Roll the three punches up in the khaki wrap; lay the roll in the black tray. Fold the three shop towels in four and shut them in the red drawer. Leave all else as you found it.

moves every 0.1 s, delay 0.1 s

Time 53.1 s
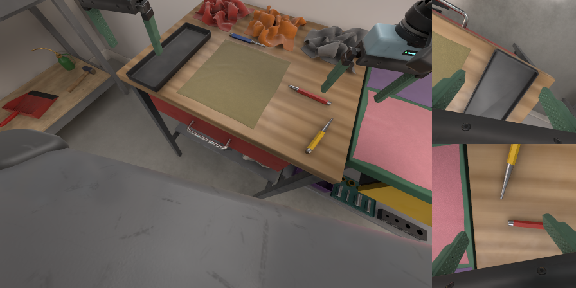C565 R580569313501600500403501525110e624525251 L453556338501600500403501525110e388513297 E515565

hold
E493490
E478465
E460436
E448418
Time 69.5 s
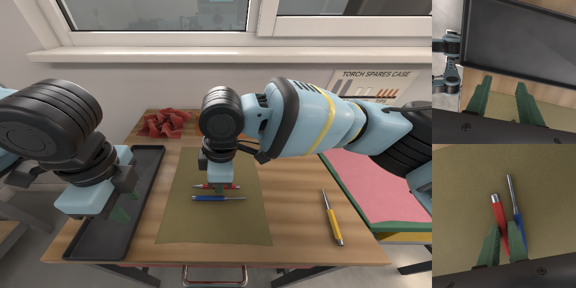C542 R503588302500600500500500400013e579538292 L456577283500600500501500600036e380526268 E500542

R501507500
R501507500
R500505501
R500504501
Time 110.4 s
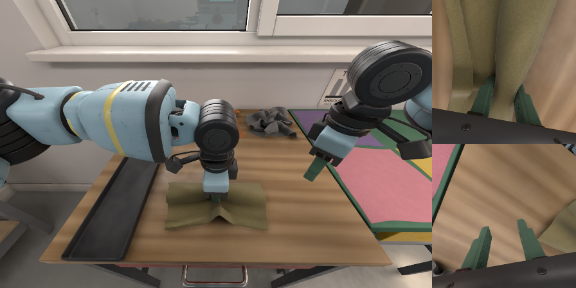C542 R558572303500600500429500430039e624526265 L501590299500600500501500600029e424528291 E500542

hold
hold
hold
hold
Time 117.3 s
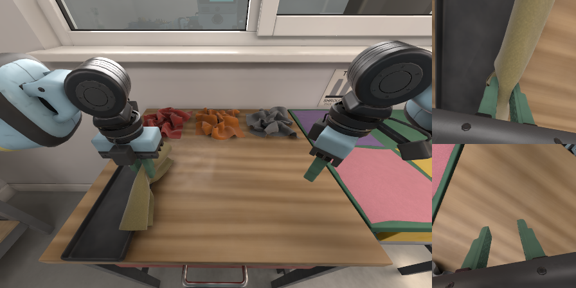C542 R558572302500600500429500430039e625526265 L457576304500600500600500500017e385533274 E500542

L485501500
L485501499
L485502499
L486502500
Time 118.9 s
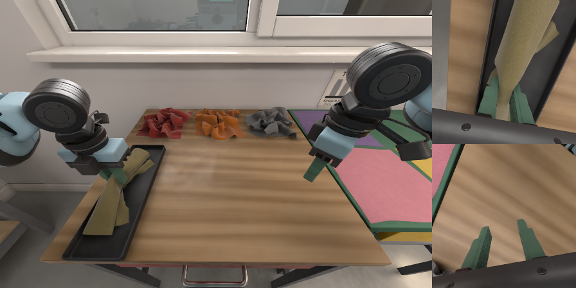C542 R558572302500600500429500430039e624526265 L438585304498600500600502500017e374538263 E500542

L504507500500500506500
L504506500500500506500
L504505500500500504500
L503505500500500502500e504497504
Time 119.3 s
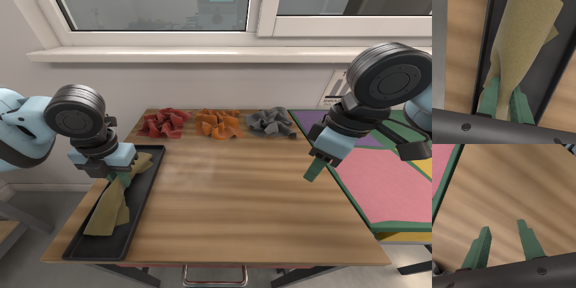C542 R558572302500600500429500430039e624526265 L440586304490599500599510499016e377538267 E500542

hold
hold
hold
hold
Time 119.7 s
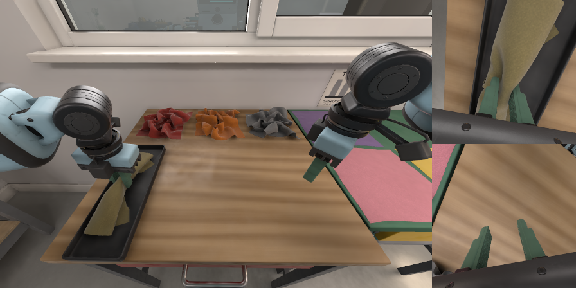C542 R558572302500600500429500430039e624526265 L440586304489599501599511500016e378537267 E500542

L501503500499500501500
L503501500499500503500
L504501500500500505500
L504500500500500506500
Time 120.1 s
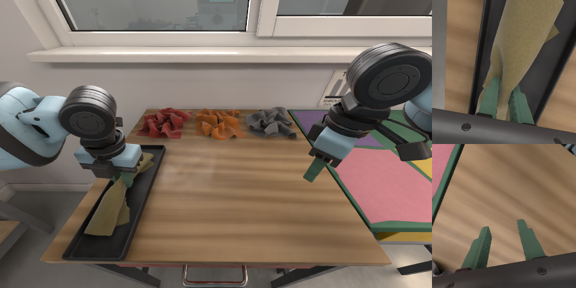C542 R558572302500600500429500430039e625526265 L441586304484599500599516500015e380536270 E500542

L505500500500500506500
L505501500500500506500
L506502500500500506500e511494509
L505502500500501506500e512493509
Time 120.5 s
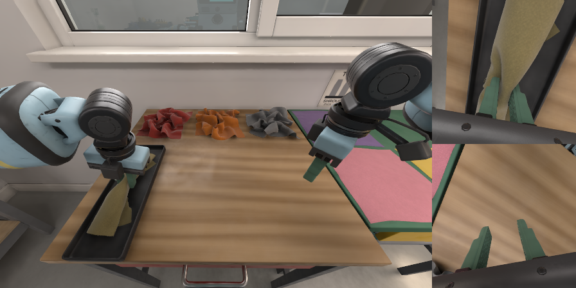C542 R558572302500600500429500430039e625526265 L443587304475597500597525500015e385534274 E500542

L505502500500500505500e510491507
L504503500500500503500e508493505
Le504496502
L501502500500500500500
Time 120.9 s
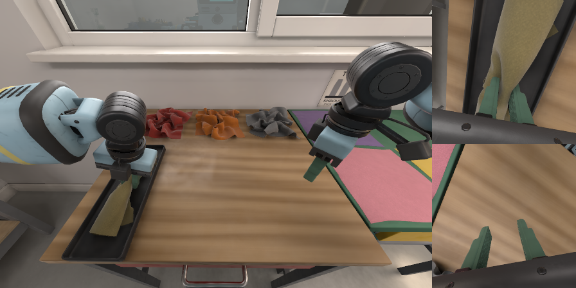C542 R558572302500600500429500430039e624526265 L444587304469595500595531499015e389531276 E500542

hold
L500502500
hold
hold
L500503500500500499510e500495499
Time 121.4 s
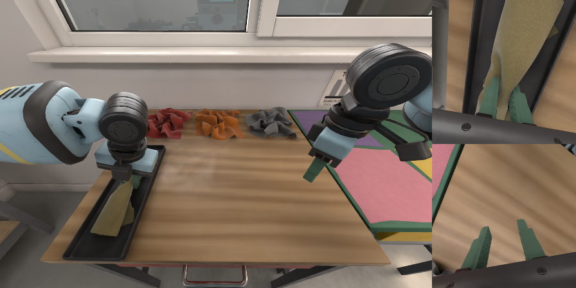C542 R558572303500600500429500430039e625526265 L444587304469595500595531499015e389531277 E500542

L500502500500500499508
hold
L500500500500500500497
hold
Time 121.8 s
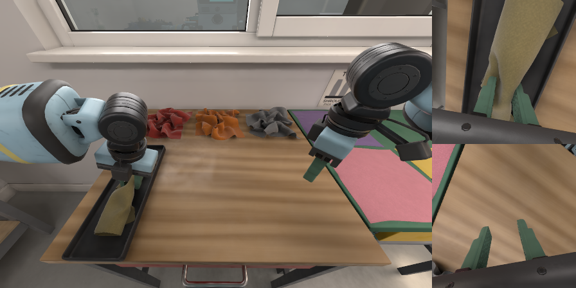C542 R558572302500600500429500430039e625526265 L444587304469595500595531499021e389530276 E500542

L499501500
L499501500500500499511
hold
hold
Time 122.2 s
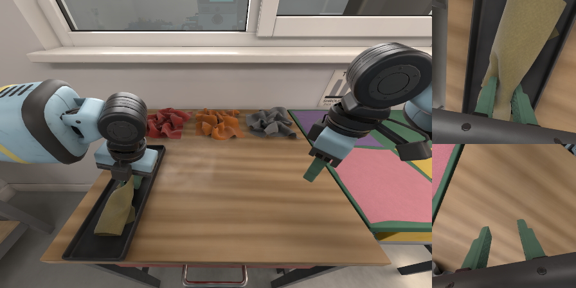C542 R558572302500600500429500430039e625526265 L444587304469595500595531499032e389530276 E500542

hold
hold
hold
hold
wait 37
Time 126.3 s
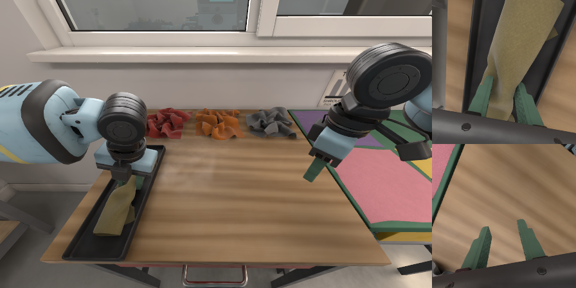C542 R558572302500600500429500430039e625526265 L444587304469595500595531499032e389530276 E500542

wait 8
L501497500
L502492500
L503488500501500499500
Re500501500 L504487500500500498500e501488498
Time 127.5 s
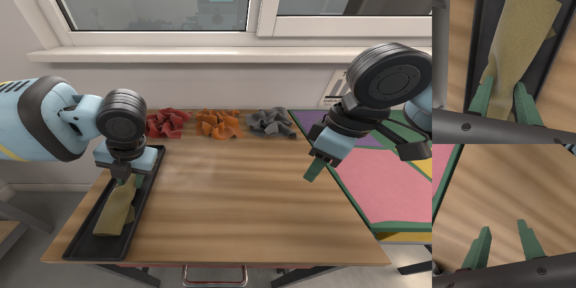C542 R558572302500600500429500430039e625526265 L445585304470595500595530499032e389528276 E500542

L505487500500500498500
L506486501500499498503
L507485503501497497500
L509485505502495495500
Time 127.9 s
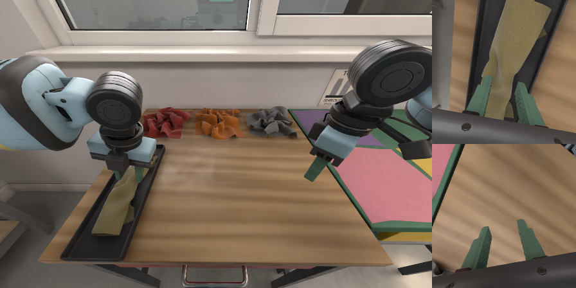C542 R558571302500600500429500430039e625525265 L447578304473596500596527501035e390524275 E500542

L511484509502491494500
L513483512502487493500
L514484514503485493500
L513485514503485493500
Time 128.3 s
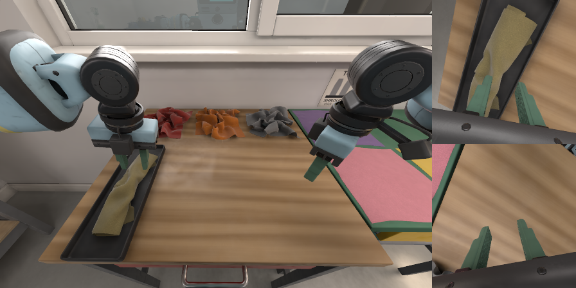C542 R558571302500600500429500430039e624525265 L453570309483599500597517519035e392522276 E500542

L511488512502488494500e506493502
L508491509501491496500
L504495505501494498500
hold
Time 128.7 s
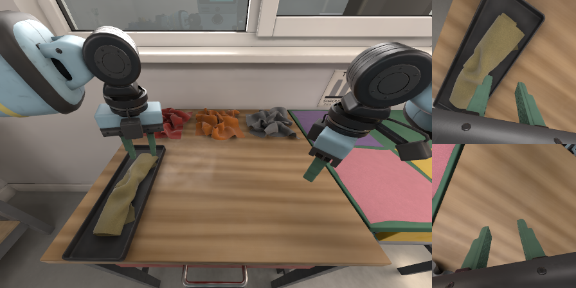C542 R558572302500600500429500430039e624526265 L456567313490599500594510534035e394520277 E500542

hold
hold
R499500503500501500500 L501500502501497500500
R497500507501502500500 L502500504501493500500
R496500509501503500500 L503500506501490499500
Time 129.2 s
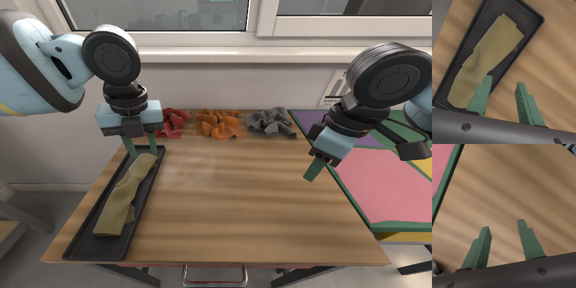C542 R557572303500600500428500430039e624526266 L457567314490599500592509537035e395520278 E500542

R496500509500504500500 L503500506502489499500
R495500509500504500500 L504500507502489499500
R495499510501504500500 L504500508502488499500
R495499511502504500500 L504501508502486499500
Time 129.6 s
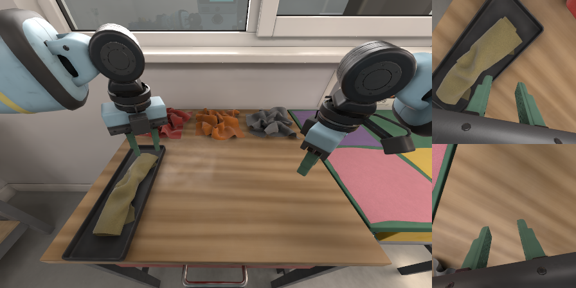C542 R555572307500600501424501434039e621525268 L458567317491600501585507552035e396520279 E500542

R494500512501504500497 L504501508502486499500
R494500513501505500500 L504500509502486499500e506496502
R494500513501505500500 L504500509502485499500
R494499513501505500500 L505499509502484499500
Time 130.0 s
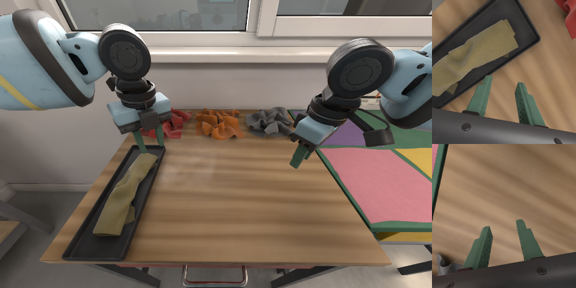C542 R553572313500600503420502440036e618525272 L460567321492600502572504570035e399519279 E500542

R494499513501505500500 L505500510502483498500
R493500514502505500500 L505501510503483498500
R493500514502506501500 L505500510503483499500
R493500514501506501500 L505500510502483499500
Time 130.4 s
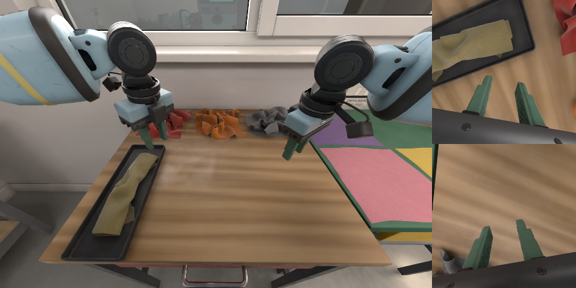C542 R550571318500600504416503446036e614524275 L462567325494600504552500586035e401519281 E500542

R494500514501505500500 L505500511502483498500e508496503
R493500514501505500500 L505500511502483498500
R493500514502505500497 L505499510502483498500
R493500513502505500500 L506500510502483498500
